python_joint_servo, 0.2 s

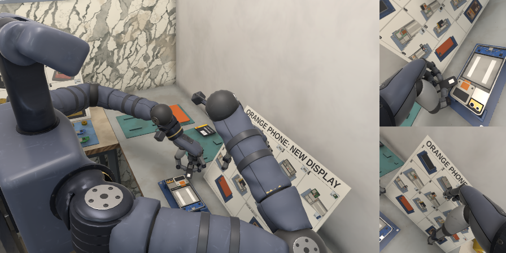R joints 81 50 -57 127 -115 103 -114, 476 -181 237, 0 0 -100, 100 0 0, 96, tips 15 -12 123, 21 106 124, 4 106 125, -13 107 122, -28 104 102. L joints 69 39 -80 113 63 -56 30, 472 23 46, -10 -9 -99, -66 75 0, 9, tips 18 -29 106, 18 -63 108, 6 -43 69, -10 -41 62, -21 -40 56. Torso joints 643. Base. Camera -48 -591 749, 54 65 -54, 78 -63 2
right.servo_j([1.421, 0.871, -0.994, 2.217, -2.007, 1.790, -1.990])
right.gripper.move(0.096)
right.move_thumb(0.015, -0.012, 0.123)
right.move_index(0.021, 0.106, 0.124)
right.move_middle(0.004, 0.106, 0.125)
right.move_ring(-0.013, 0.107, 0.122)
right.move_little(-0.028, 0.104, 0.102)
left.servo_j([1.198, 0.685, -1.403, 1.980, 1.101, -0.978, 0.516])
left.gripper.move(0.009)
left.move_thumb(0.018, -0.029, 0.106)
left.move_index(0.018, -0.063, 0.108)
left.move_middle(0.006, -0.043, 0.069)
left.move_ring(-0.010, -0.041, 0.062)
left.move_little(-0.021, -0.040, 0.056)
torso.move(0.643)
base.move(0.000, 0.000, 0.000)

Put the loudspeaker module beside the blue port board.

right.servo_j([1.421, 0.871, -0.993, 2.217, -2.007, 1.789, -1.990])
left.servo_j([1.221, 0.601, -1.425, 1.928, 1.285, -0.958, 0.221])
left.gripper.move(0.007)
left.move_thumb(0.018, -0.030, 0.106)
left.move_index(0.019, -0.061, 0.107)
left.move_middle(0.006, -0.043, 0.070)
left.move_ring(-0.010, -0.041, 0.061)
